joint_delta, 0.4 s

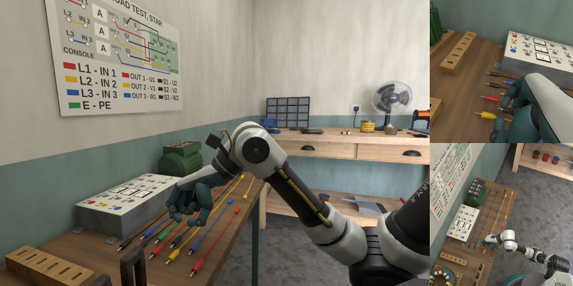R joints 17 19 132 29 -96 37, 478 -216 65, 7 40 -91, 99 -16 0, 7, tips 17 31 106, 18 63 108, 6 43 74, -10 40 66, -22 39 59. Torso joints 246. Base. Camera 258 130 306, 39 -91 -17, -92 -39 -2

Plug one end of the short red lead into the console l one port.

R390541565502559530499t500500500i500500500m500500500r500500500l500500500 B500500500
